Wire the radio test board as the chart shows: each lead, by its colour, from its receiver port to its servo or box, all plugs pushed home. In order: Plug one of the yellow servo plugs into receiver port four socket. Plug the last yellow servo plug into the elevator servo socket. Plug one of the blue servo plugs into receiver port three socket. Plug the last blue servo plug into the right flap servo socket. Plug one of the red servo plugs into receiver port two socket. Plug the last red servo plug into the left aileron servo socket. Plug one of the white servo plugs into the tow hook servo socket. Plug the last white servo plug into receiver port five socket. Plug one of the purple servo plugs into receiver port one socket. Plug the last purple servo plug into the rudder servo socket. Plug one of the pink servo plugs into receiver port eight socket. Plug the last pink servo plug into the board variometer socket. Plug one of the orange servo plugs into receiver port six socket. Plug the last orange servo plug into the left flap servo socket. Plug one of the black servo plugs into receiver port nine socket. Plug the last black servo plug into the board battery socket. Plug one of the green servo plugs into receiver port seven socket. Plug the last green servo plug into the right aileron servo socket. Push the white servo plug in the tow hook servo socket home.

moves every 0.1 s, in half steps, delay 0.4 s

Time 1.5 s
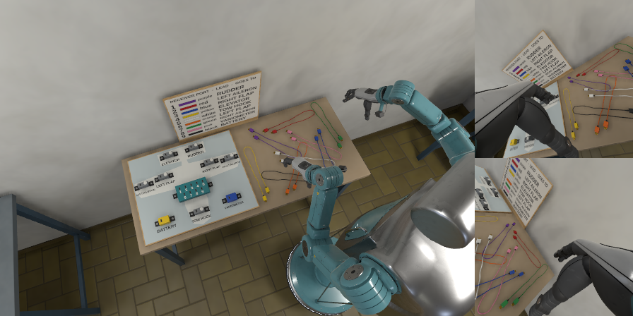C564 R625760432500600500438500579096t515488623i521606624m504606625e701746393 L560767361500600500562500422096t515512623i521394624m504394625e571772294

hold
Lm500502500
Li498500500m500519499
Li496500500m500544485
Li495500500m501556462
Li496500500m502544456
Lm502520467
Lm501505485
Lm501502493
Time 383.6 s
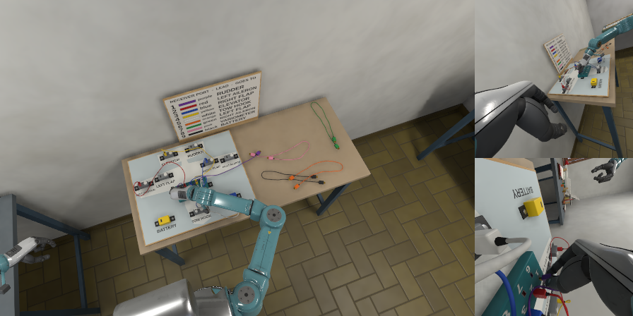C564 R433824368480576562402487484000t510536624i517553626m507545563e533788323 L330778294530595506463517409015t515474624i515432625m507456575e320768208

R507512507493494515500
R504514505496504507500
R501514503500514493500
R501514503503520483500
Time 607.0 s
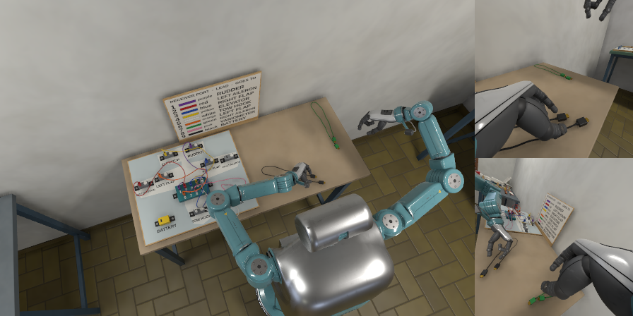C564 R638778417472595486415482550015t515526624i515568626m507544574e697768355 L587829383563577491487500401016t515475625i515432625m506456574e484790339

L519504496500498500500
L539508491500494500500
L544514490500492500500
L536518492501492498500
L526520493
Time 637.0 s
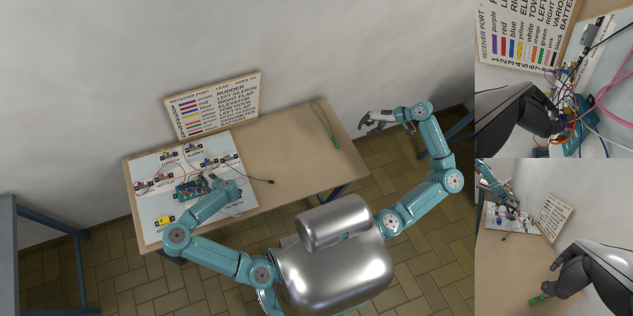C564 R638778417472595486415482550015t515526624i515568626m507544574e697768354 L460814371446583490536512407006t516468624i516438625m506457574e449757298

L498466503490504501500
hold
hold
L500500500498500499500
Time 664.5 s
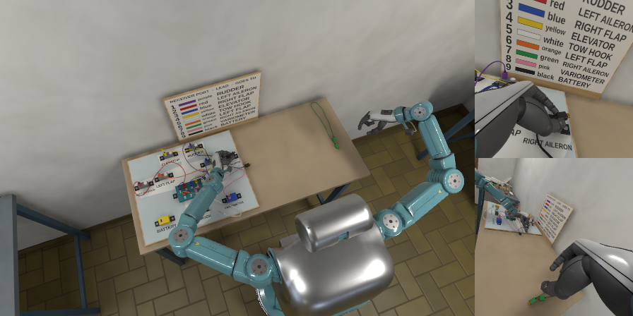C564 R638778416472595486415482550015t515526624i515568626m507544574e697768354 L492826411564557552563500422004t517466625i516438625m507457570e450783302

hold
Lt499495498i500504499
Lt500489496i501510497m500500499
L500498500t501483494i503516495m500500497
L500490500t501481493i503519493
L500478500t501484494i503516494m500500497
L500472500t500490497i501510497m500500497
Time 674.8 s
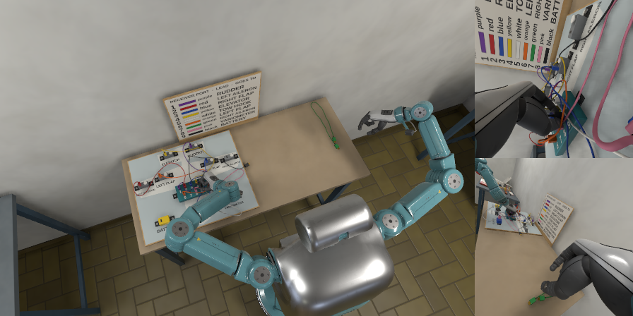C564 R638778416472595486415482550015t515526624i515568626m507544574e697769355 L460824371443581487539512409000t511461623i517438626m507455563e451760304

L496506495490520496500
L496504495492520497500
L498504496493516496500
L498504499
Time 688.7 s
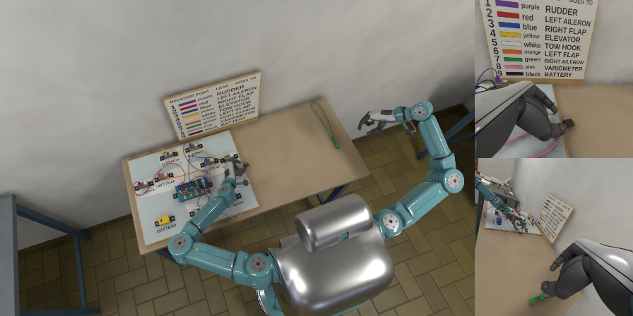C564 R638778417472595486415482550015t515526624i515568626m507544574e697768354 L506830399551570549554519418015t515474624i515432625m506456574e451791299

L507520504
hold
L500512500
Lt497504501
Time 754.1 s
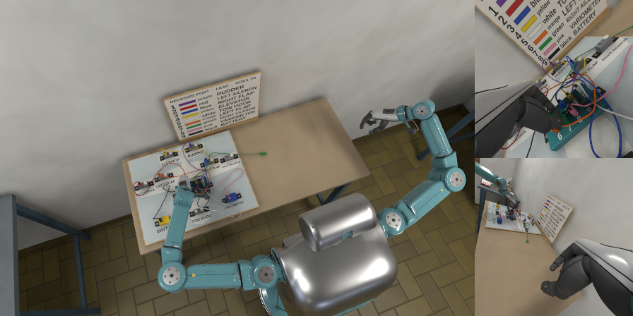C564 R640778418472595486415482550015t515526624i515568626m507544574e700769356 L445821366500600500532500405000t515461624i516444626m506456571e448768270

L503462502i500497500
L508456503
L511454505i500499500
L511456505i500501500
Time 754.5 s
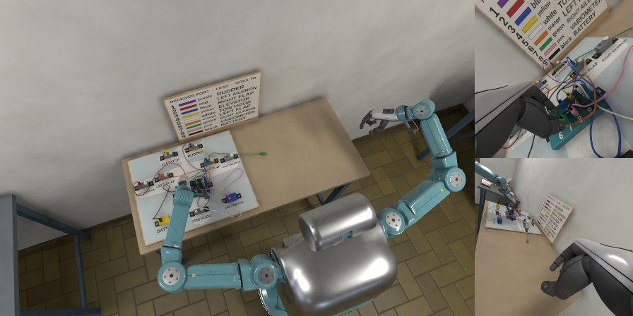C564 R640778418472595486415482550015t515526624i515568626m507544574e700769356 L445818365500600500532500405009t515470624i515437625m506456574e448767270

L505474503
L502490501
hold
hold
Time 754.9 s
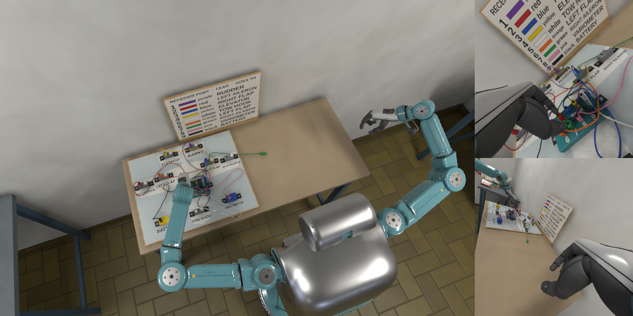C564 R640778418472595486415482550015t515526624i515568626m507544574e700769356 L447809366500600500532500405010t515471624i515435625m507456574e448765271

L520482517502504485500t500503500i500497500
L541466537505510470500i500496500
L559474553505512465500t500503500
L570492562506512464500e505486553
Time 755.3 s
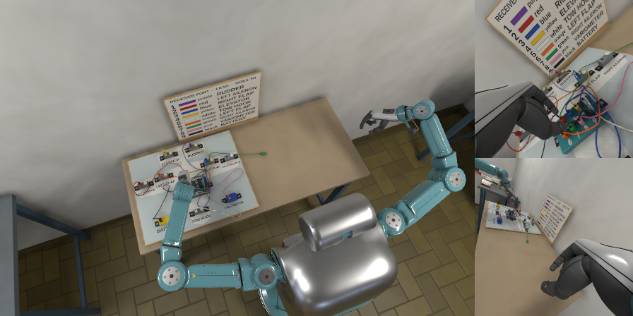C564 R640778418472595486415482550015t515526624i515568626m507544574e700769356 L447807366500600500532500405010t515471624i515436625m507456574e448764271

L578506568507512466500e505488557
L580514569507512466500e507496561
L581520567506512468500
L578524568506510468500
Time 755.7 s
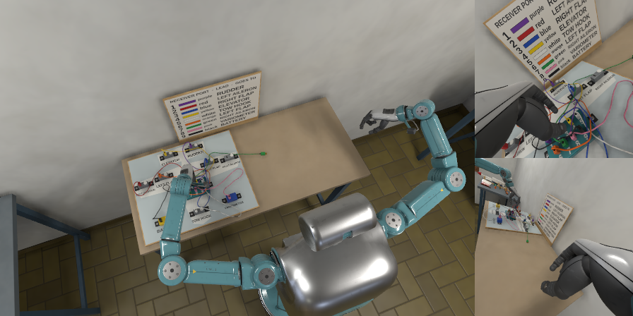C564 R640778418472595486415482550015t515526624i515568626m507544574e700769356 L458802375520598502525496403015t515474624i516432625m507456574e448761280

L579526566507510469500
L579532566506510471500
L580536564505510473500
L580538564505510473500e528540569
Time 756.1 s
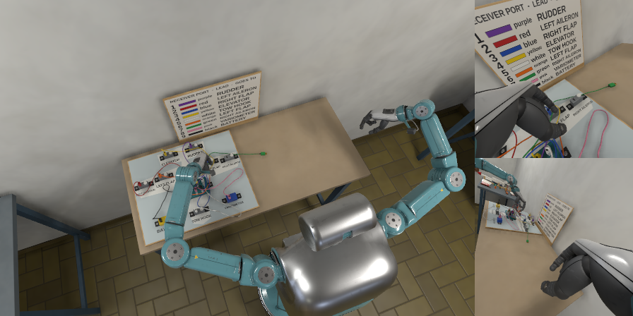C564 R640778418472595486415482550015t515526624i515568626m507544574e700769356 L476805389544590502515495401015t515474624i516432625m507456574e450762294

L580542561506508471500e532548570
L578546560506508471500e539562567
L574554555505508473500e545572564
L569558548504508474500e551572555
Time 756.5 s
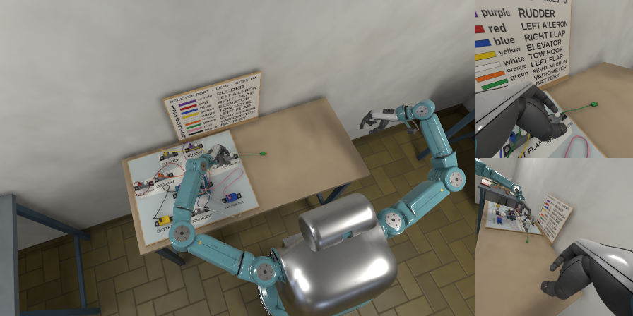C564 R640778418472595486415482550015t515526624i515568626m507544574e700769356 L495811403562578501507496400015t515474624i516432625m507456574e456770309

L554558534504506482500
L537550521502504489500
L521530508501500494500
L508510503501500498500
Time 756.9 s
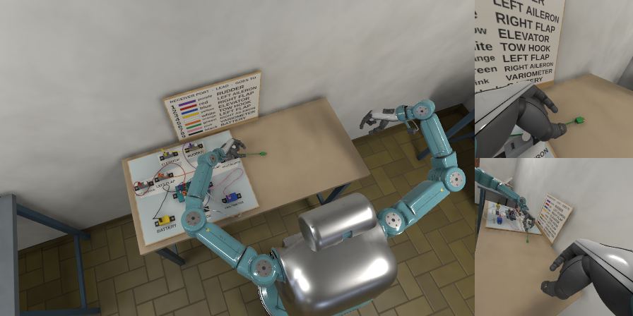C564 R640778418472595486415482550015t515526624i515568626m507544574e700769356 L512821415577563498499498400015t515474624i516432625m507456574e465784323

hold
hold
hold
L518504502500496500500
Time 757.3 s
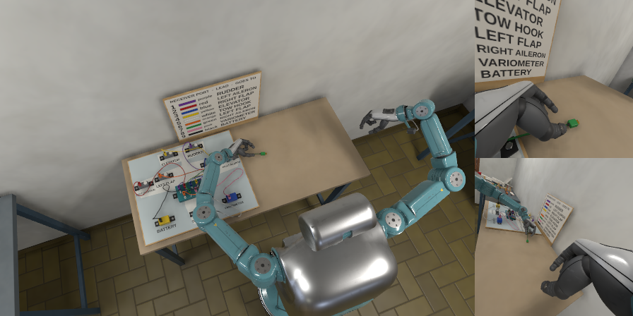C564 R640778418472595486415482550015t515526624i515568626m507544574e700769356 L519829419582557497497500400015t515474624i516432625m507456574e470791326

L537508502500492500500
L541514502500492500500
L533518504500494500500
L524524503500496500500
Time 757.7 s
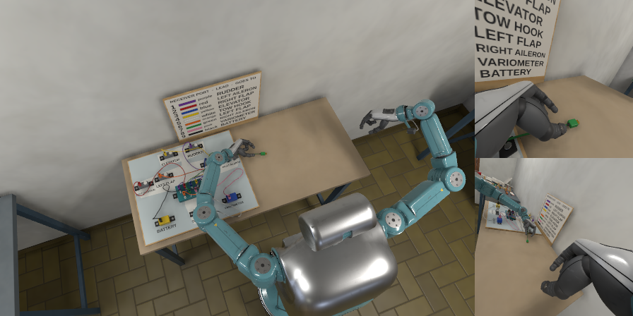C564 R640778418472595486415482550015t515526624i515568626m507544574e700769356 L520830419582557498498500400015t515474624i516432625m507456574e470791326

L516524501
L509520501
L504516500
hold
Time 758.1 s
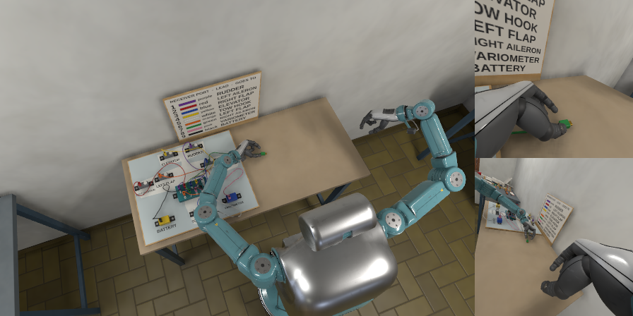C564 R640778418472595486415482550015t515526624i515568626m507544574e700769356 L528833420582557502502500400015t515474624i516432625m507456574e471792327

hold
Li499500500
L503508499t498500500
hold
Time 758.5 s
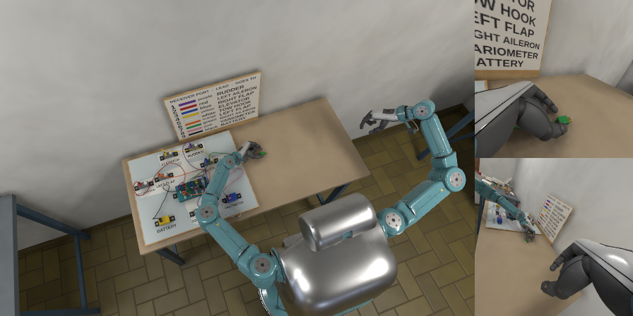C564 R640778417472595486415482550015t515526624i515568626m507544574e700769356 L529836420582557503503500400015t517474624i516432625m507456574e472794327

Lt497500500i499500500
Lt498497500i499502500
Lt499495500i500504500
Li500505500
Lt499495500i500505500
Lt499495500i500506500
Lt498495500i500506500
Lt498495500i500507500
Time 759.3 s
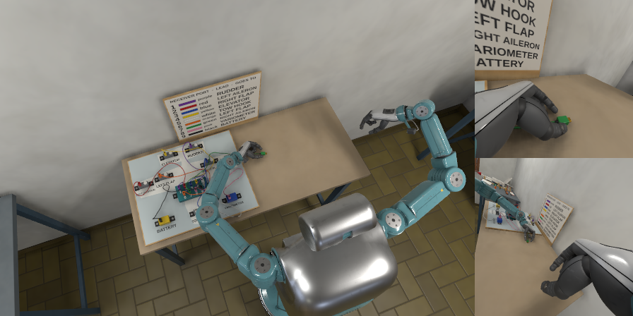C564 R640778417472595486415482550015t515526624i515568626m507544574e700769356 L529836420582557503503501400012t516472625i515433626m507456574e473794327

Lt498494499i500508499
Lt499497499i500505499
Lt499492497i501510496m500501499
Lt500488496i502514495m500500497
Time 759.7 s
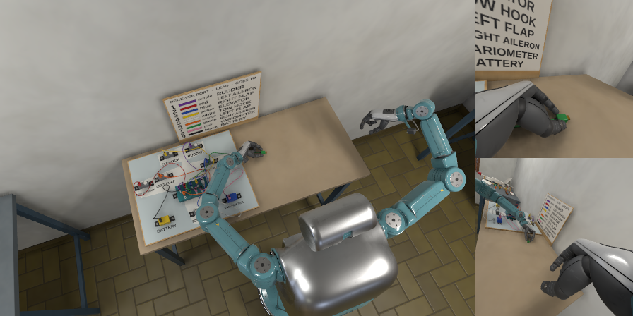C564 R640778417472595486415482550015t515526624i515568626m507544574e700769356 L529836420582557503503501400006t517467625i516438626m507456574e473794327

Lt500486495i502515494
Lt500486495i502514495m500500497
Lm500500497
Lm500500497
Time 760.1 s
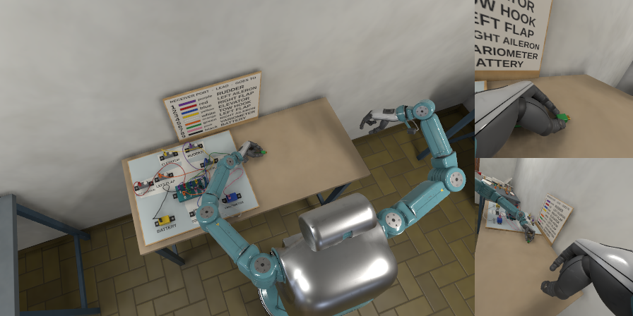C564 R640778417472595486415482550015t515526624i515568626m507544574e700769356 L529836420582557503503501400003t516467625i516440626m507456574e473794327

hold
Lm500500497
hold
hold
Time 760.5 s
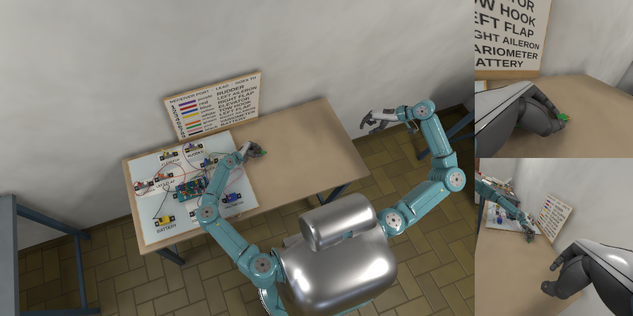C564 R640778417472595486415482550015t515526624i515568626m507544574e700769356 L529836420582557503503501400003t516466624i516440626m507456569e473794327

L497494498m500500497
L493478496
L482458496500496500500t500489497i502512496m500500497e478460491
L468448492500490500500t500493498i501508498m500499498e468450480
L448444484500484500500t500494498i501507498m500499499
L432446481500480500500t500493498m500500501
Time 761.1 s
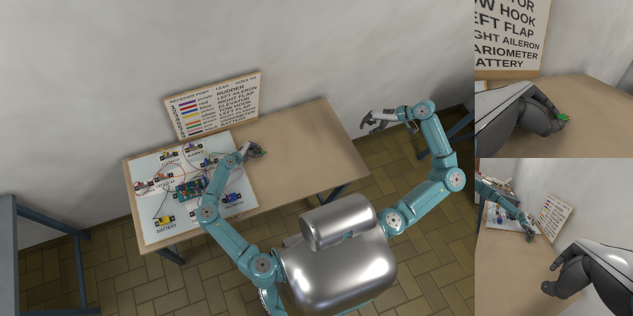C564 R640778418472595486415482550015t515526624i515568626m507544574e700769356 L529835420582557502503500400003t516466624i516440626m507456565e472793327

L418454477498476499500
L412464476498474499500i501507498
L413478477500474500500
L418490477500474500500
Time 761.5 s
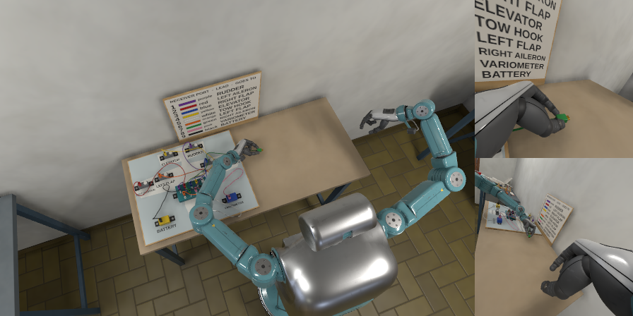C564 R640778418472595486415482550015t515526624i515568626m507544574e700769356 L520824418581557510512501401004t516467624i515440626m507455563e463782320

L432504481500478500500
L447514486500484500500e489488476
L468522492499490502500e495500490
L483524497e499512494
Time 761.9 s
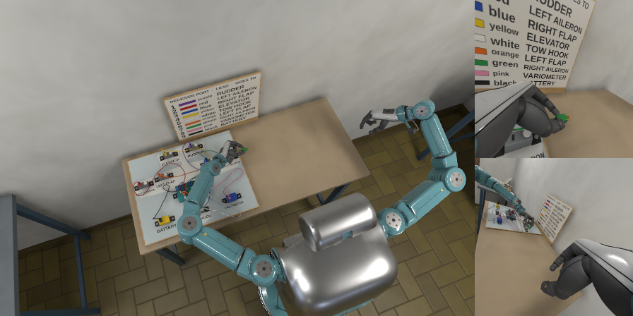C564 R640778418472595486415482550015t515526624i515568626m507544574e700769356 L502817414578557525531500405004t516467624i515440626m507456564e455775308

L494516499e500512500
L498506499e500504500
hold
hold
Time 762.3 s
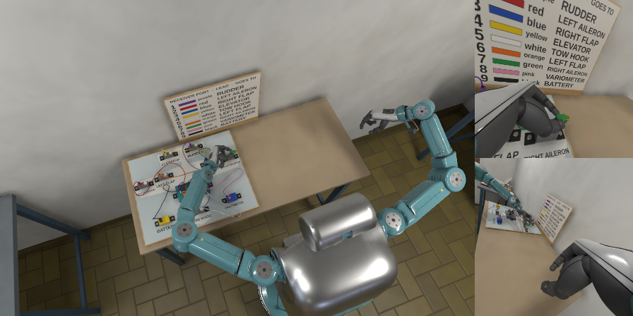C564 R640778418472595486415482550015t515526624i515568626m507544574e700769356 L491820412575558533541500409004t516467624i515440626m507456564e454775305

hold
hold
hold
L499508502
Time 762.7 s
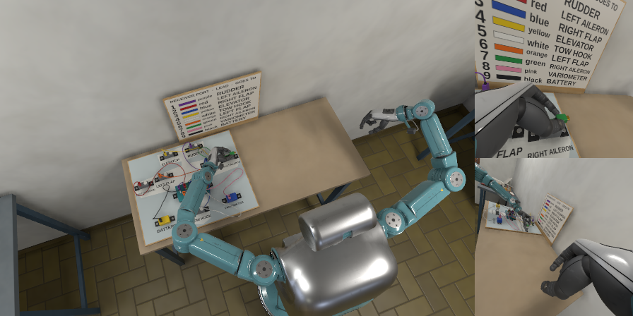C564 R640778418472595486415482550015t515526624i515568626m507544574e700769356 L491822412575558533541500409004t516467624i516440626m507456564e454775305

L499514502
L500516500
L500512500t501493498m500500501
hold
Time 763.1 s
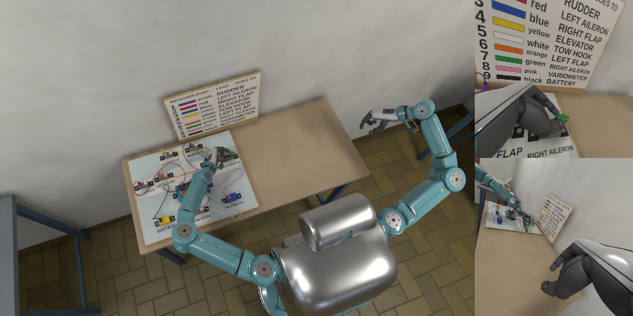C564 R640778418472595486415482550015t515526624i515568626m507544574e700769356 L491822412575558533541500409004t516467624i515440626m507456564e454776305

L502504501
hold
L500500500
Lt501494499i501506498
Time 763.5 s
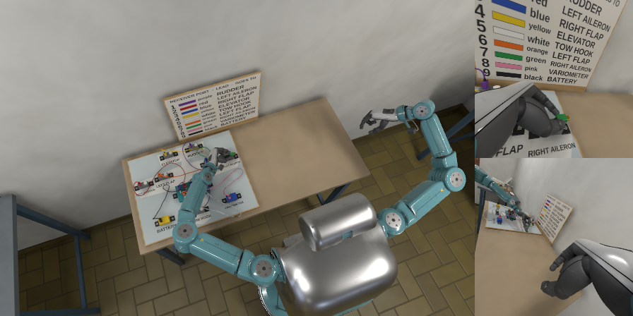C564 R640778418472595486415482550015t515526624i515568626m507544574e700769356 L491825412575558533541500409004t516467624i515440626m507456565e454778305

Lt501495499i501505499m500500501
L500502500m500500502
L500504500
hold
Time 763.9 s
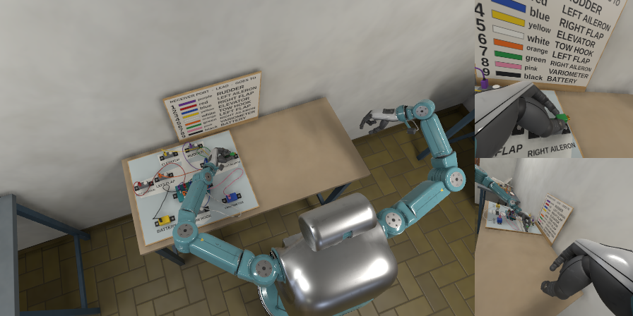C564 R640778418472595486415482550015t515526624i515568626m507544574e700769356 L491825412575558533541500409004t516467624i516440626m507456565e454778305

L501504503495500497500
L501506503493500496500t500496499i500504499m499501501
L500506500503500502500m499501502
L501506498513500506500
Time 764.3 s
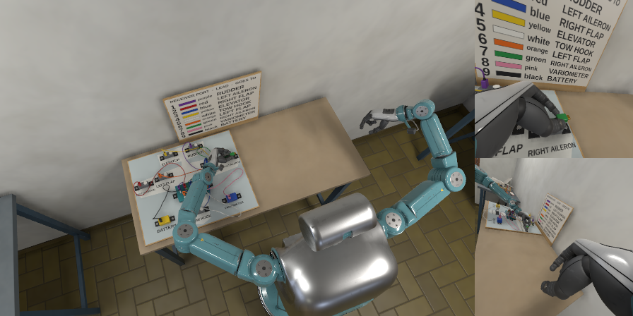C564 R640778418472595486415482550015t515526624i515568626m507544574e700769356 L491825412575558533541500409004t517467625i516440626m507456567e454778305

L501506498505500503500t499496499i500503499m500500502
L500506500496500500500
L500504500494500499500
Lt499497499m500500501
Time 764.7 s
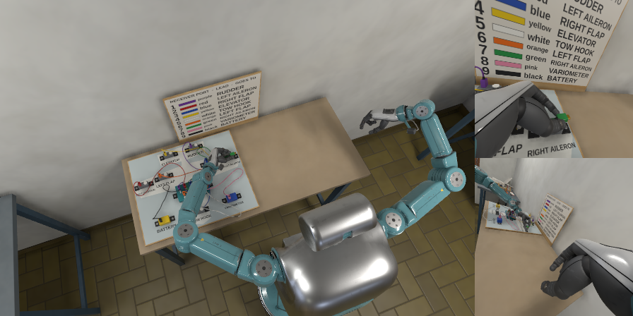C564 R640778418472595486415482550015t515526624i515568626m507544574e700769356 L491825412574557535541502409004t517467625i516440626m506457568e454780305

hold
L500504500500500500500m500500501
hold
hold
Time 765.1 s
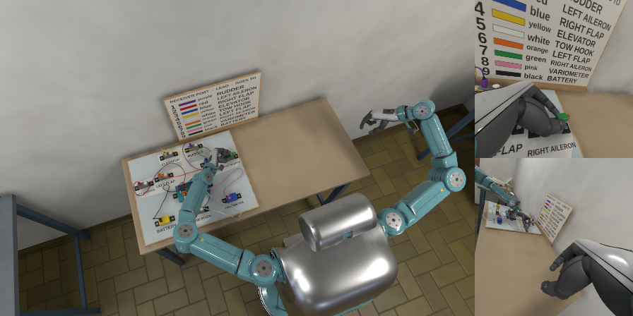C564 R640778418472595486415482550015t515526624i515568626m507544574e700769356 L491826412575558533541500409004t517467625i515440626m506456570e454779305

L500498500t499492498i501507498
L502490501499500502500t499487496i502512496m500500499
L503484499494500513500t500485495i503514495m500500497
L503482499490502524500t500490498i502510497
L500482500486502529500t500492498i501509497m500500497
L500484500486502529500i500508497m500500497e536394541
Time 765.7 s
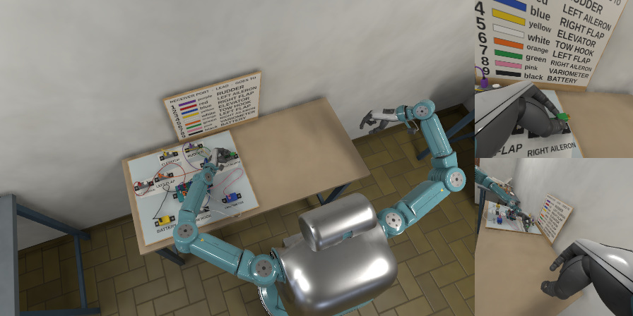C564 R640778418472595486415482550015t515526624i515568626m507544574e700769356 L491825412575558533541500409004t517467624i515440626m506457570e454778305

Re499500502 L499484502488500530500t501490497i501510497m500500497e547396539
L497486501487500532500t501491497i502509497m500500497e548412532
L498488499485502531500t501489497i502510497m500499498e539440524
L500488500485502531500t500491498i501509498m500499498e533456518
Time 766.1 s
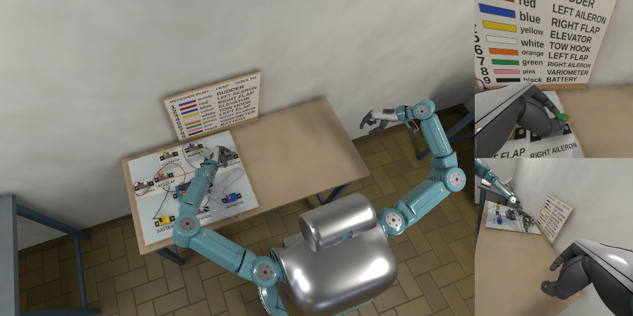C564 R640778418472595486415482550015t515526624i515568626m507544574e700769356 L491822412564572528540500408003t516466625i516440626m506456567e458758312

L502488501487500532500t501492498i501508498e531466519
L502490501487500532500e527474517
L503492502486500529500i501509497e524482518
L502494501486502529500e523486517
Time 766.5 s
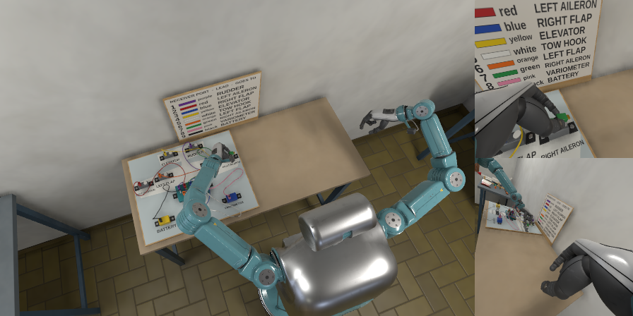C564 R640778418472595486415482550015t515526624i515568626m507544574e700769356 L490820412546586520539501408003t516466624i516440626m506456564e467744317

L502494501486502529500e520492517
L503494502488502530500e519498519
L503496502487500532500e522498521
L503498502485500531500e523502524
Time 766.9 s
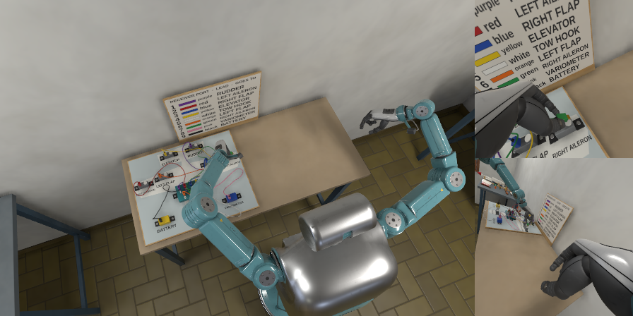C564 R640778418472595486415482550015t515526624i515568626m507544574e700769356 L490818411525596511538501408004t516466625i516440626m506455563e472739320

L503498502486502529500e521504523
L503500499486502529500e525504525
L503502499488502530500e525506525
L503502502488502530500e523516528
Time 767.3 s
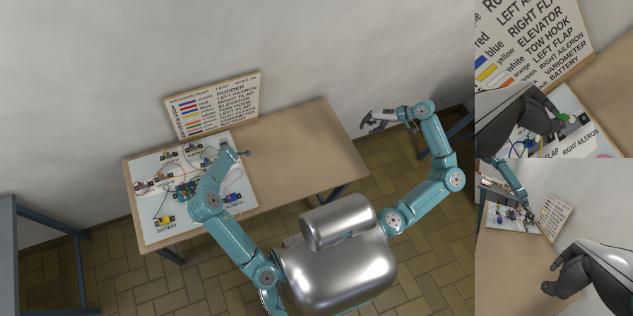C564 R640778418472595486415482550015t515526624i515568626m507544574e700769356 L490817411505600503537501407004t516466625i515440626m506455563e476739324

L503504502488500530500e523520528
L502504501485500531500e527518529
L503504499485502531500e527520529
L504504500488502530500e526520526
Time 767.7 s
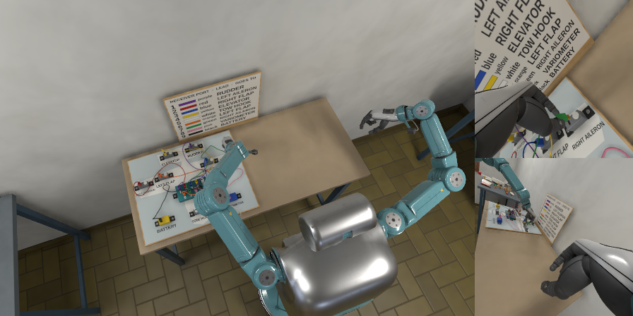C564 R640778418472595486415482550015t515526624i515568626m507544574e700769356 L489817411480598493536501407004t516466625i515440626m506455563e482741330

L502508501488502530500e525526528
L502506501488502528500e527524524
L503506499491500518500
L500502500
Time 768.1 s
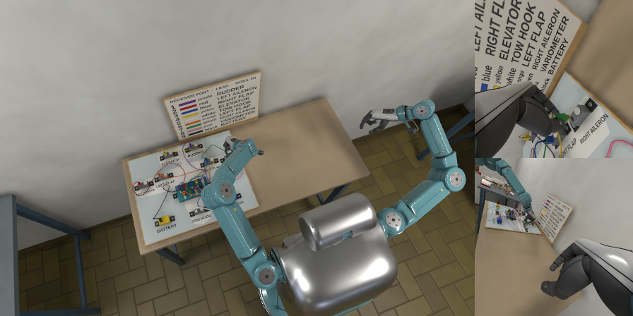C564 R640778418472595486415482550015t515526624i515568626m507544574e700769356 L489817411461591485535500406004t516466625i515440626m506455563e486744335

hold
hold
L500500500
hold
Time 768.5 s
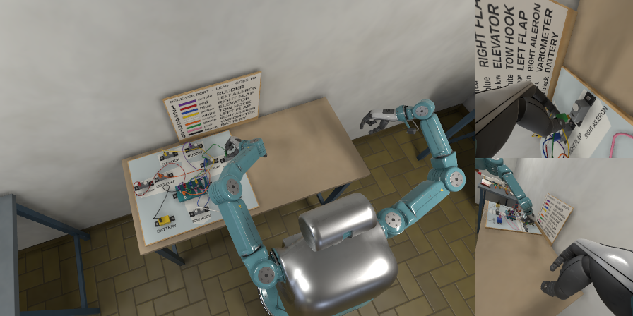C564 R640778418472595486415482550015t515526624i515568626m507544574e700769356 L489818411444580479535499406004t516466625i515440626m506455563e492748340

L500500500500502500500t500492498i501508498m500500501
L502508501503508499500e486508496
L502516501503512499500t500493498e480514495
L502516501503508499500e483516497
L500508500500502500500e489514498
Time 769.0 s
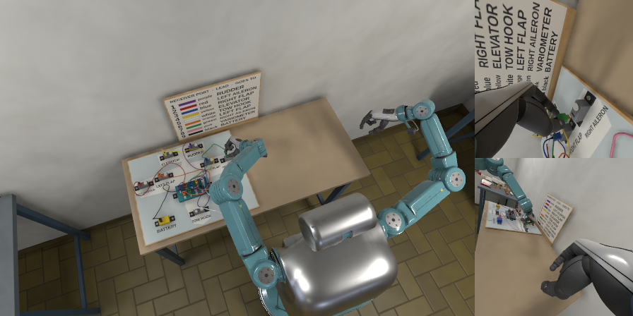C564 R640778418472595486415482550015t515526624i515568626m507544574e700769356 L489818411444580479535499406004t516466625i515440626m506455563e492748339

L500506500494498499500i501508498m500500501
L499504502490496496500
L500506500504496500500e494514501
L501506498517494506500t501492498i502509497e489514498
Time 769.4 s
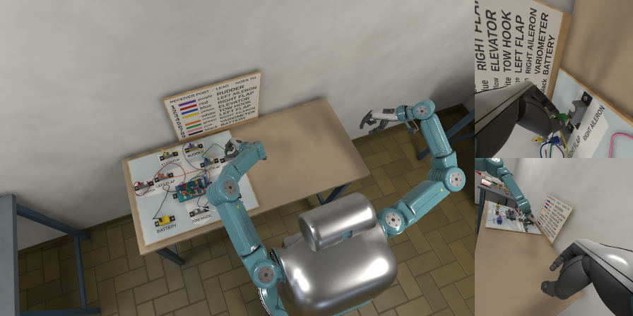C564 R640778418472595486415482550015t515526624i515568626m507544574e700769356 L489821411443581483529501404004t516466625i515440626m507455564e488751339

L499506497516494505500t501491497i502510496m500500499
Lt502489497i502512496
L497506501494500499500t502488496i502512496
L499506502489502495500t503486496i502513496m500500499
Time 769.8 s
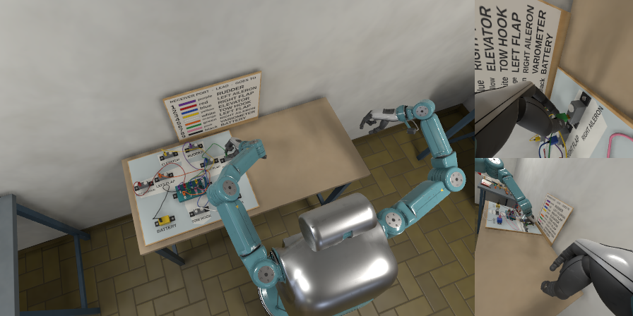C564 R640778418472595486415482550015t515526624i515568626m507544574e700769356 L489821411444581482532501405004t515466624i515440626m507455565e488754339

L500504500490502496500i502514495
hold
hold
hold
